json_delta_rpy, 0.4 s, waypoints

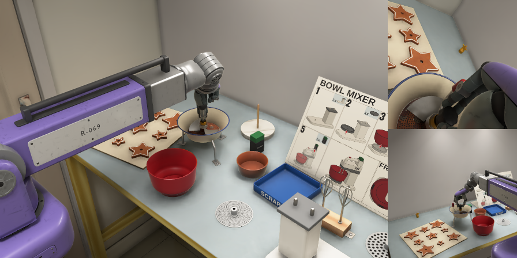R 676 41 991, 0 0 -100, 67 74 0, 18, tips 15 29 122, 23 62 123, 5 63 122, -8 29 64, -17 31 56. Base. Camera -107 -759 1683, 57 61 -56, 71 -71 -5

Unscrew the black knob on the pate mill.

{"arm": {"position": {"x": 0.7, "y": -0.2, "z": 2.1}, "rotation": {"roll": 0.7, "pitch": -0.1, "yaw": 29.7}, "grip": 0.04, "thumb": {"thumb_x": 1.8, "thumb_y": 20.5, "thumb_z": -7.6}, "index": {"index_x": -1.6, "index_y": -11.1, "index_z": -2.8}, "middle": {"middle_x": 0.5, "middle_y": -9.0, "middle_z": -3.9}, "ring": {"ring_x": -0.2, "ring_y": 0.2, "ring_z": -1.6}, "little": {"little_x": 0.6, "little_y": 0.0, "little_z": 0.7}}, "base": {"forward": 0.2, "left": 0.0, "turn_left": 0.0}}
